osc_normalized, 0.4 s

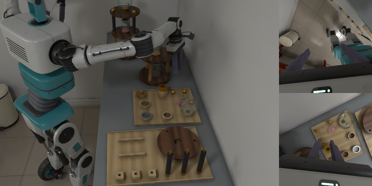R 551 -464 194, 4 -16 -99, -98 -19 0, 36. L 284 250 345, -26 0 -97, 0 -100 0, 128. Base. Camera -473 -1096 984, 58 52 -63, 67 -75 0

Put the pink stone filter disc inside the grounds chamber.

[-0.119, -0.333, -0.339, 0.002, 0.009, -0.271, 0.44, 0.000, 0.000, 0.000, 0.000, 0.000, 0.000, -1.00, 0.000, 0.000, 0.000]
